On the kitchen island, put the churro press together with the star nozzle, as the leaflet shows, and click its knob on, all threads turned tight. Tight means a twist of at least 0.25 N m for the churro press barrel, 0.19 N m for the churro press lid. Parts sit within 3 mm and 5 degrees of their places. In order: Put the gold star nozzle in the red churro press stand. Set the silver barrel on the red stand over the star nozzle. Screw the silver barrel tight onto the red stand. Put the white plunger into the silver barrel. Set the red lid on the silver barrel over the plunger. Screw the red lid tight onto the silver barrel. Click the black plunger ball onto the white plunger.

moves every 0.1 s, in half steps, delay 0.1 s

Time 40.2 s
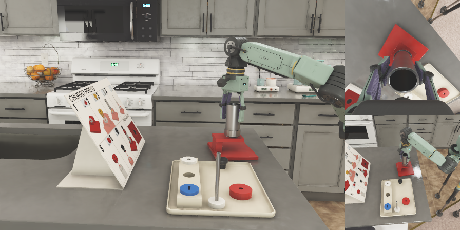C513 R555565525500600500570500429061e618530464

R500500500500480500500
R500500500
hold
R500500500500500500485
R500500500
hold
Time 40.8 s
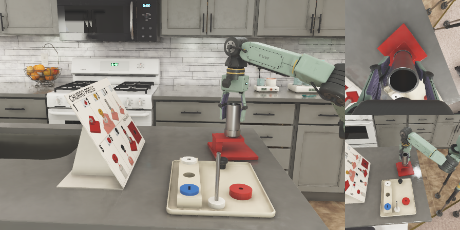C513 R555565524500600500582500442061e618528464

hold
hold
hold
R497500501500500500493
hold
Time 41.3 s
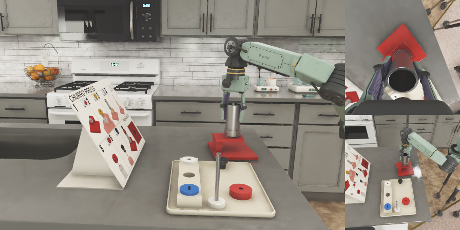C513 R556565524500600500582500442051e618528464

R497500501500508500500
R497500501500546500504
R497500501500588500500
R497500501500608500500
R499500502500610500500
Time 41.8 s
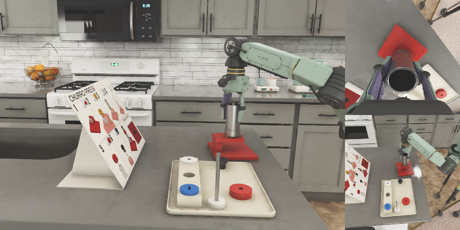C513 R556565524500600500558500419051e616532463

R499500502500608500500
R499500502500612500500e489516500
R499500502500610500500e495504502
R499500504500612500500e499498502
R499500504500610500500e497502501
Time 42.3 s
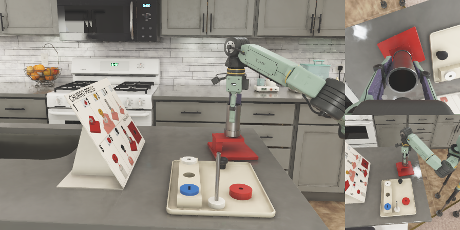C513 R556565524500600500459500409051e612539463

R499500502500610500500e500500500
R499500502500610500500e504494501
R499500502500610500500e499498502
R499500502500612500500e500500500
R499500502500610500500e498504499
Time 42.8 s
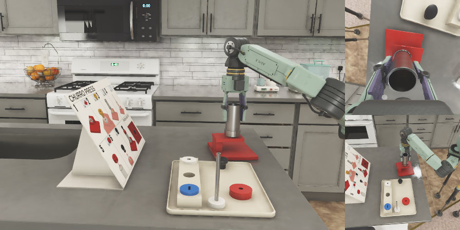C513 R555565524500600500401500490051e612538463

R501500503501610498500e497502501
R501500503501610498500e497502501
R501500503500610500500e504494499
R501500503500608500500e497500501
R499500502500612500500e500498500
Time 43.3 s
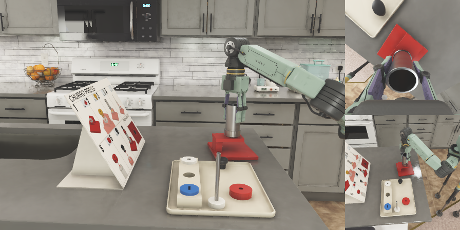C513 R555566524500600500441500581051e612538463

R499500502500610500500e497504501
R499500502500608500500e499498502
R499500502500596500510e499498502
R500500500500520500500
R500500500500440500500
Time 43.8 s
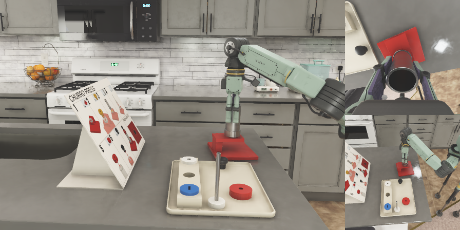C513 R556566524500600500537500593052e612539463

R500500500500406500500
R500500500500398500500
R500500500500402500500
R500500500500400500500e512480502
R500500500500398500500e506492502
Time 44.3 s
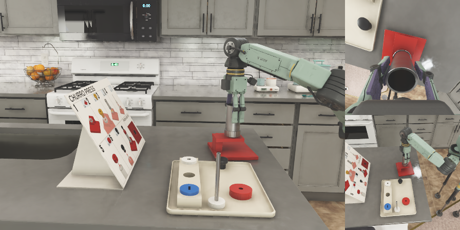C513 R555566524500600500462500592061e617531463

R500500500500398500500e500502500
R500500500500402500500e503498499
R500500500500400500494e501500498
R500500500500398500500e504496499
R500500500500414500485e498504499
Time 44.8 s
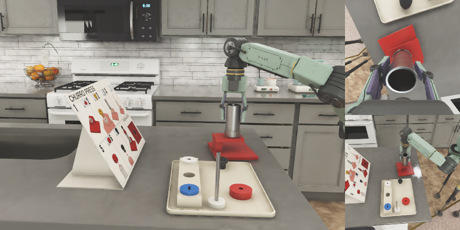C513 R555566524500600500402500521061e617530464

R500500500500484500500
R500500500500560500500
R500500500500594500500
R500500500500600500492
R500500500500602500500e488522498
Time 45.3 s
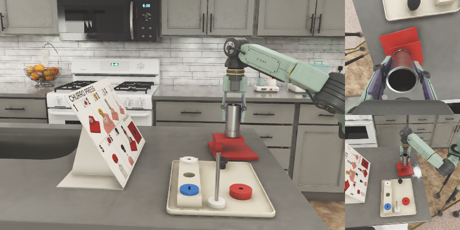C513 R556566524500600500403500526051e614535463

R500500500500596500500e496508499
R500500500500578500504
R499500502500562500500e500500500
R499500502500556500500e508486501
R499500502500556500500
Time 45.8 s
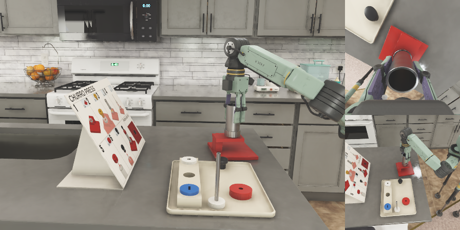C513 R556566524500600500453500588051e612539463

R498500499500556500500
R497500501500550500500e497502501
R497500501500530500500
hold
R499500502502502501500
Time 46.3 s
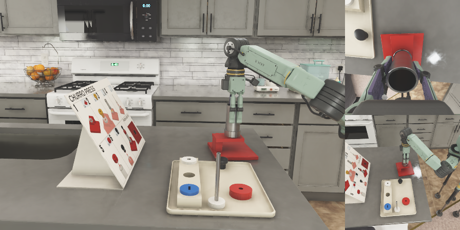C513 R556566524500600500496500600051e612539463

hold
R499500502500504500500
R499500502500520500500
R499500502500534500500
R499500502502528501500
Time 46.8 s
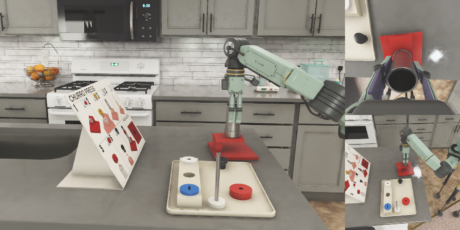C513 R556566524500600500505500600051e611540463

hold
hold
R500500500500500500500
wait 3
R499500502500500500522
hold
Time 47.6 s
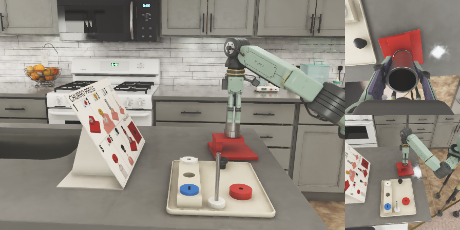C513 R556566524500600500514500599051e611541463

R500500500
hold
hold
hold
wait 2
R500478500500498500500e511472506
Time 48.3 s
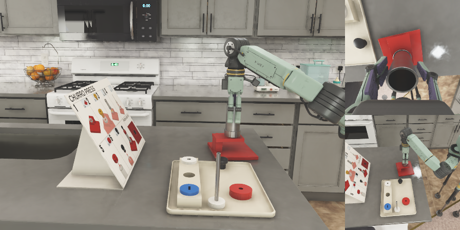C513 R556566524500600500514500599073e611541463

R499452502500494500500e518446515
R500420500500490500500e516438527
R498404493499484502500
R489416464500478506500
R480444430500472513463
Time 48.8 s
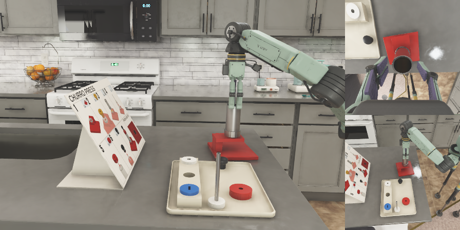C513 R555550524500600500506500600073e614529468

R471482401499468516500
R467508389497468520500
R466518384497468522500
R467518383495468521500e539524454
R466518380493468521500e529532459
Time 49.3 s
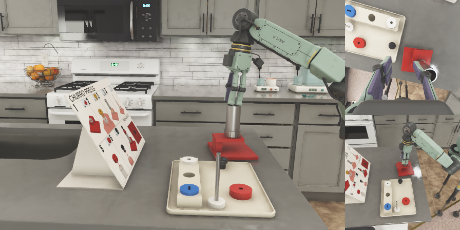C513 R548545498484599497477500597049e625529459

R467518383491468520500e524530466
R467518381489468519500
R469516383489468519500
R467516383489468519500
R466518380487468519500
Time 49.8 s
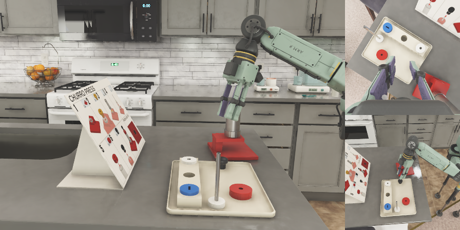C513 R539550465469593482449500586036e633535450

R468518385486470516500
R470516392487470514500
R472514403487474512500
R476512422488480511500
R483512445490484509500
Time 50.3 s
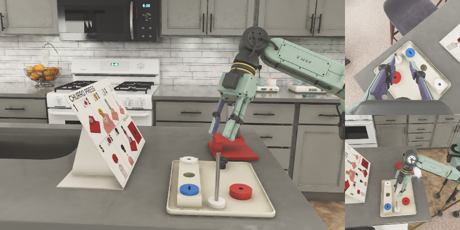C513 R530554434465586462427500568036e634538448

R489512464494490506500
R493508483495496502500
hold
hold
hold
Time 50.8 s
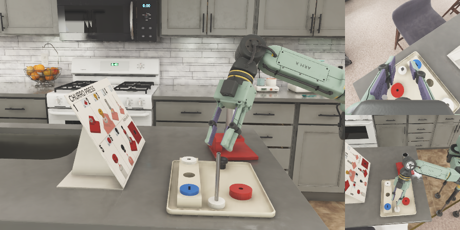C513 R528556425465582455421500562036e634539447

hold
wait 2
R499518502
R499538502
R500546500
R500544500
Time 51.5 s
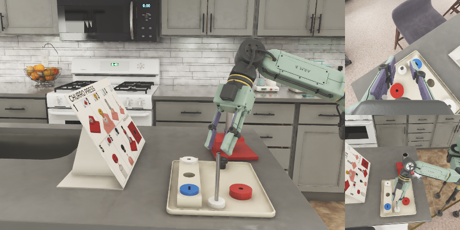C513 R528560426465582455421500562036e634541446

R503538499
R500528500
R500514500
hold
hold
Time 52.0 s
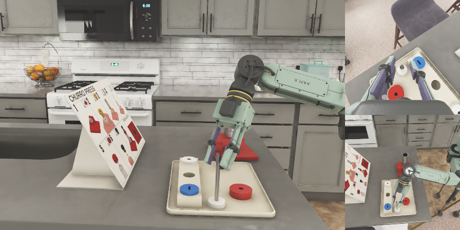C513 R528569425464582455421500562036e636545444

R500500500500500500464
hold
hold
hold
hold
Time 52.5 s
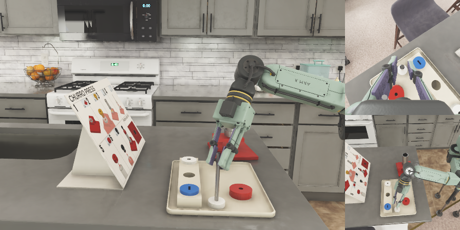C513 R528569425464582455421500562022e636545444

hold
hold
hold
hold
hold
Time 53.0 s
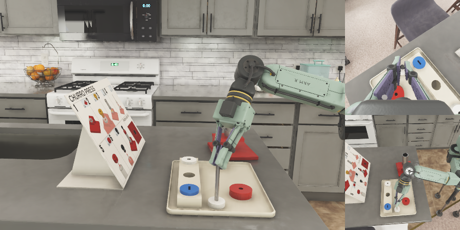C513 R528569425464582455421500562009e636545444

hold
hold
R501478504500510500500
R502458511500522500500e510496497
R510440533500530500500
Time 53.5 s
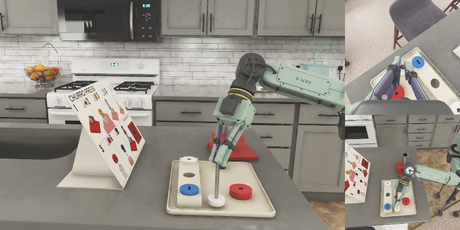C513 R528566426462582457425500566009e636544444

R516434558500532500500
R522428582500532500500
R526430596500532500500
R528434601501530498500
R527436600501530498500e495490507
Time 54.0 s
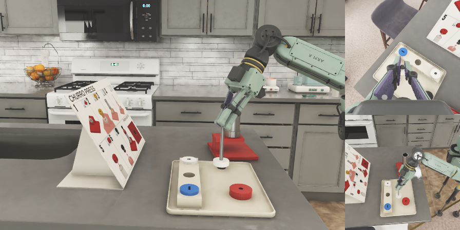C513 R534548446451582470448500585009e642539444

R527436605502532501500e481502506
R527440605502532501500e482494511
R529446605501530498500e484482516
R530448610501532498500e475486517
R530452610500534500500e473488518
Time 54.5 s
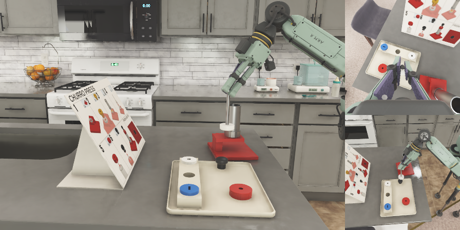C513 R542531475444582485475500597009e639535447

R530458614500534500500e474484521
R532462615500534500500
R532466615501534498500e461488527
R531470612503534499500e467484529
R528474607502532501500e476480528
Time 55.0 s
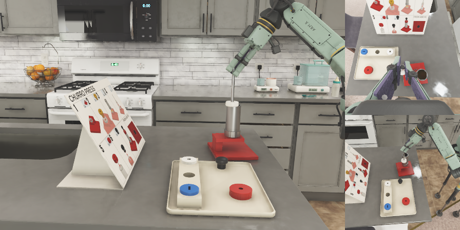C513 R550520506443582504507501600009e631531453

R526490590500530500500e478492520
R519508568500526500500
R508524537503520499500
R503528516503512499500
R501520503500506500500
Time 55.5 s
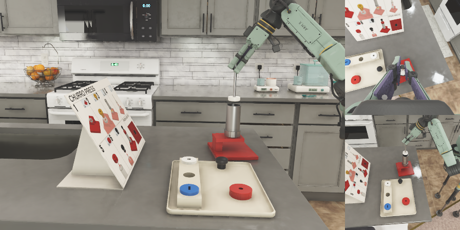C513 R555521524445582517530500595009e626530457

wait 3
R500500500
hold
hold
R500502500
R500506500
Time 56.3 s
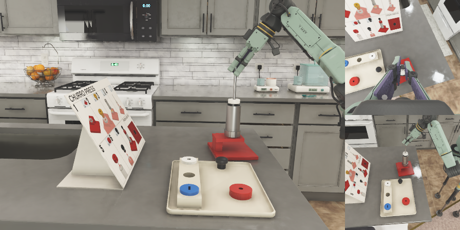C513 R556523524446582518532500595009e625532456

R500510500
R500512500
R500510500
R500510500
R500510500
